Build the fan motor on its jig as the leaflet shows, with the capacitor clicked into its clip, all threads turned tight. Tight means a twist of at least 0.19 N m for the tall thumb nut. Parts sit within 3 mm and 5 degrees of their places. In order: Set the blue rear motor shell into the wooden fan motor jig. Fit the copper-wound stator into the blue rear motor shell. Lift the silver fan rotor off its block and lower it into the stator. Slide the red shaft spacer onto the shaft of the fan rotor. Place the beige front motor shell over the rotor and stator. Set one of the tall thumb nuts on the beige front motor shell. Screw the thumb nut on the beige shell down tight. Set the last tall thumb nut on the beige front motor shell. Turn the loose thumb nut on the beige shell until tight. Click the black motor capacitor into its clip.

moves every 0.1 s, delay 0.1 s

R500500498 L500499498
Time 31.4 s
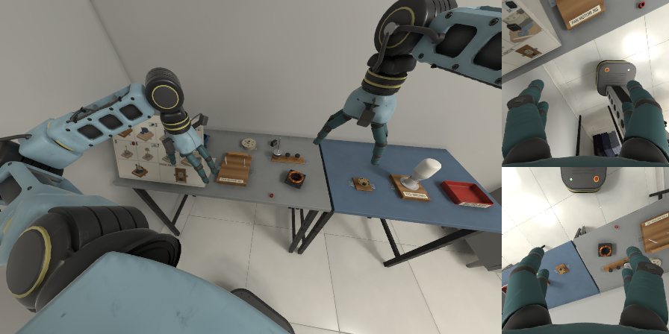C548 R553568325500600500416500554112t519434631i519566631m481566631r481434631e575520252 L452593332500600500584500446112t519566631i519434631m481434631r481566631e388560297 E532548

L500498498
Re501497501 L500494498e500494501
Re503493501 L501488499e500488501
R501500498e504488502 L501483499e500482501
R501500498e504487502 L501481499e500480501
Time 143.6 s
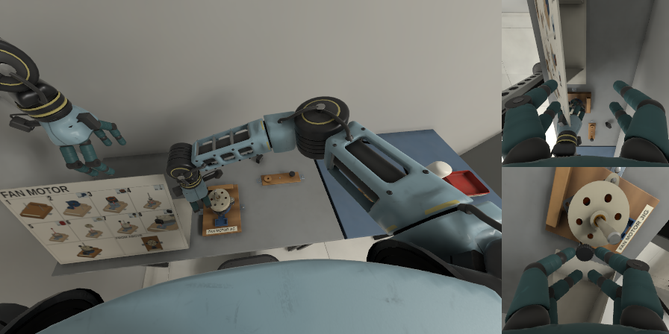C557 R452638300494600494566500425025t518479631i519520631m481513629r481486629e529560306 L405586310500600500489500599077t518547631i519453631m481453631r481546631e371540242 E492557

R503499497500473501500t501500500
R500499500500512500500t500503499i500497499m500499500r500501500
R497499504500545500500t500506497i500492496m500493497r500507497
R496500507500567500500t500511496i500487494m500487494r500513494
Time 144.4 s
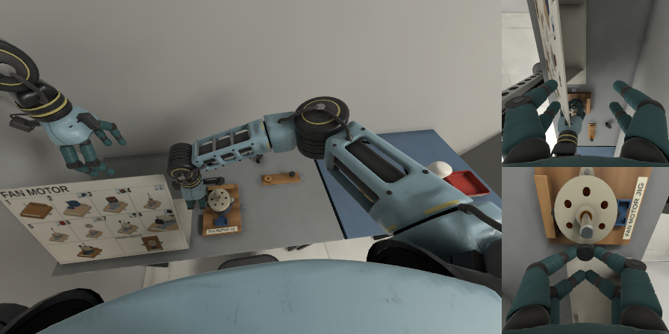C558 R451638303492600500492500400020t518482631i519518631m481506627r481494628e528560306 L405586310500600500489500599077t518547631i519453631m481453631r481546631e371540242 E492557

R505499509501575501500t500507498i500489497m500497499
R505499506500554500500t500502499i500496499m500499499r500501499
R503499503500525500500t500499500i500501500m500501500r500499500
R500499498500486500500t500497500i500503500m500503500r500497500
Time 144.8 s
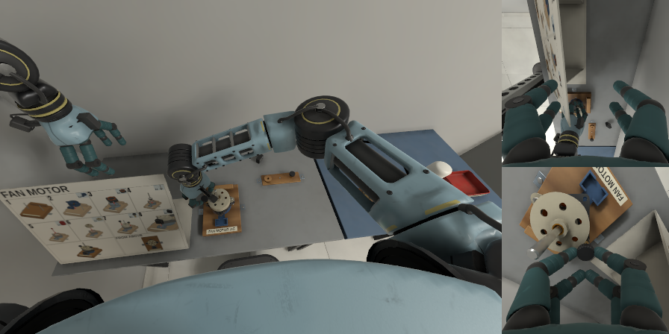C557 R452638306494600506432500426022t518482631i519519631m481507628r481493628e528560306 L405586310500600500489500599077t518547631i519453631m481453631r481546631e371540242 E492557

R498499493500454500500t500496500i500503500m500504500r500497500
R497499490500434500500t500497500r500497500
R498500488500425500500t500499500m500504500r500497500
R501500488500423500500i500499500m500508502r500492502
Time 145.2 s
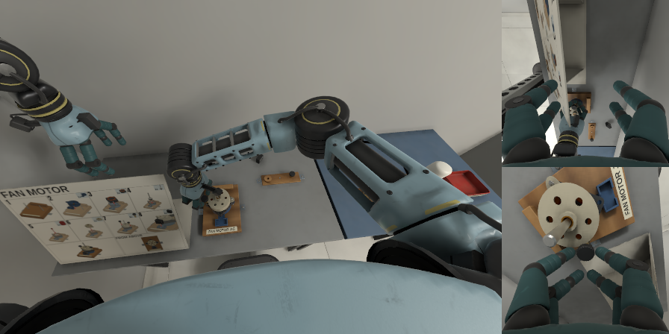C558 R451638303492600501486500401028t518478631i519522631m481511628r481490628e529560306 L405586310500600500489500599077t518547631i519453631m481453631r481546631e371540242 E492557

R503499488500422500500i500499500m500509503r500491503
R506499489500422500500m500508503r500491503
R507499490500426500500t500504500i500495500m500501502r500499502
R506500493500446500500i500495500
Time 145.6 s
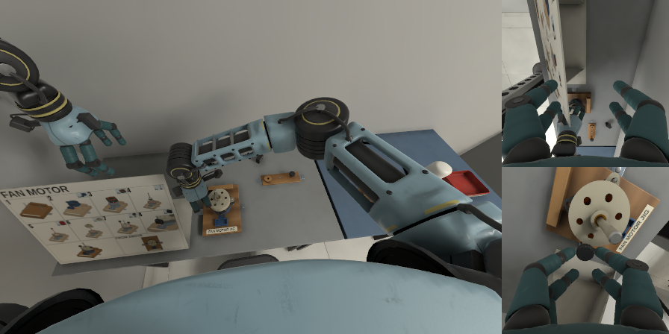C558 R452638300494600494567500425025t518479631i519521631m481519631r481481631e529561306 L405586310500600500489500599077t518547631i519453631m481453631r481546631e371540242 E492557

R504500496500473500500t500504500
R500499500500513501500t500502499i500496499m500497499r500503499
R497499504500545501500t500505498i500491496m500492497r500508497
R496499507500567500500t500509497i500486494m500487495r500512495
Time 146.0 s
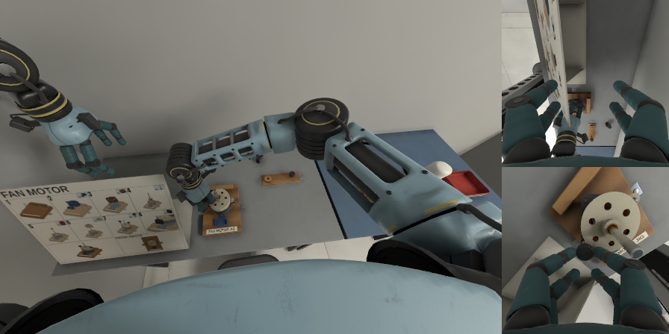C558 R452638299494600493576500435022t518481631i519518631m481516631r481484631e529561306 L405586310500600500489500599077t518547631i519453631m481453631r481546631e371540242 E492557

R496499510500575500500r500511495
R498499511500578500500t500510497i500485495m500491497r500509497
R501499511500578501500
R504499511500579501500r500504499
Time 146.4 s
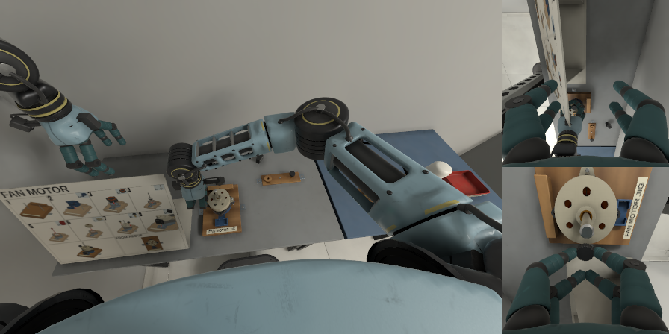C557 R451638303492600500492500400020t518482631i519518631m481506628r481493627e529560306 L405586310500600500489500599077t518547631i519453631m481453631r481546631e371540242 E492557

R505499509500575500500t500507498i500488496m500497499r500503499e496496499
R505499506500554500500t500502499i500496498m500499499r500501499
R503499502500525500500t500498500i500501500m500501500r500499500
R500499498500486500500t500496500i500503500m500503500r500497500
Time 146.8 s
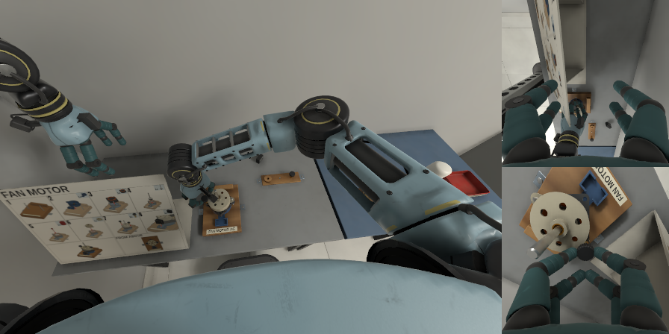C557 R452638306494600506432500426022t518481631i519519631m481507628r481493628e528560306 L405587310500600500489500599077t518547631i519453631m481453631r481546631e371540242 E492557

R498499494500454500500i500503500m500503500r500496500
R497499490500434500500m500503500r500497500
R499500488501426500500t500501500
R501500487500423500500t500501500m500503500r500498500
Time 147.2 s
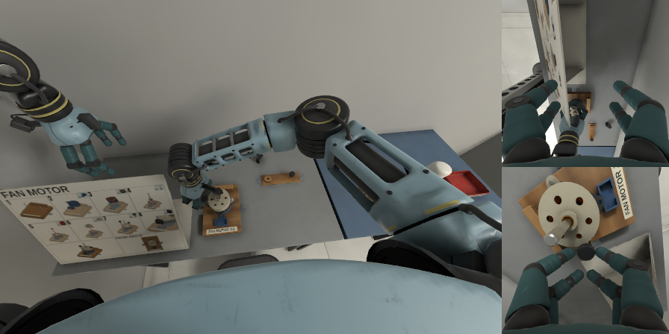C558 R451638303492600501485500401027t518479631i519522631m481510628r481490628e528560306 L405587310500600500489500599077t518547631i519453631m481453631r481546631e371540242 E492557

R503500488500422500500i500499500m500507502r500493502
R505499489500422500500t500499501m500509503r500491503
R507499490500426500500t501504500i500495500m500504503r500496503
R506499493500446500500i500495500
